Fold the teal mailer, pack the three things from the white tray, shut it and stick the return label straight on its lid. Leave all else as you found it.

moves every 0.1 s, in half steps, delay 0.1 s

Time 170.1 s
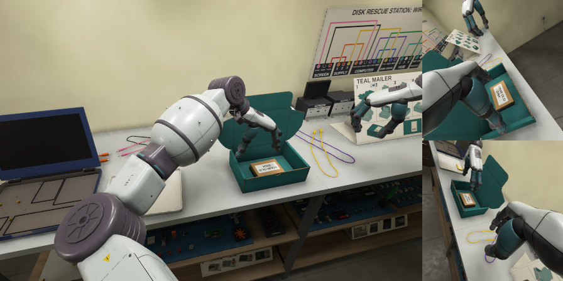C536 R628594393500600500419500559044t521526653i530590654m506590654e734581314 L535611390500600500404500473119t521513652i530371654m506370655e448587299

L396504471500498500500e452502439
L395504473e456502440
L393504473498496501500e460500441
L392504479498494501500e464498442
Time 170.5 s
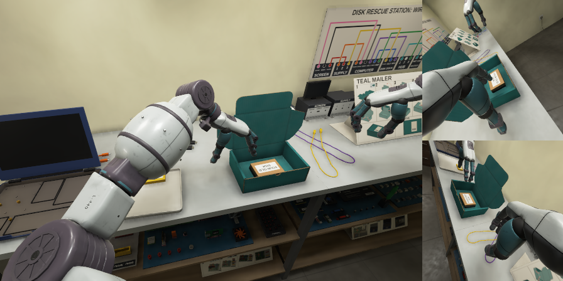C536 R629594393500600500419500559044t521526653i530590654m506590654e734581314 L514612384501600501404501472119t521513652i530371654m506370655e438588286

L392506485499490502500e467496445
L392510491500486500500e472500451
L393512498498482499500e474500449
L393514504498476501500
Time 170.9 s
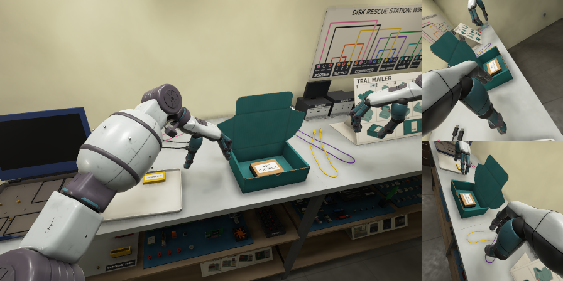C536 R628594393500600500419500559044t521526653i530590654m506590654e734581314 L492613380500600501406501465119t521513652i530371654m506370655e431588274

L394514510499472502500
L394514517499470502500
L393514519501468502500e487496472
L393516518501466502500e488492476
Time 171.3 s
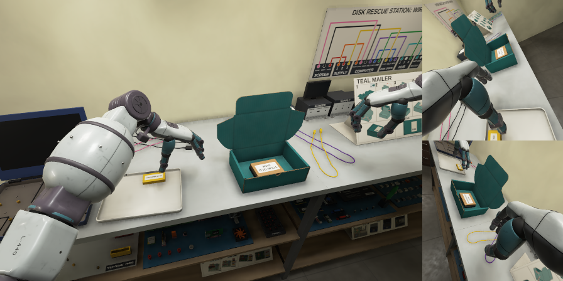C536 R628594393500600500419500559044t521526653i530590654m506590654e734581314 L469615382501600499414500448119t521513652i530371654m506370655e427588266

L398514518502468501500e490496476
L408514516500472500500e494498484
L428512513499478502500
L458506509501486502500
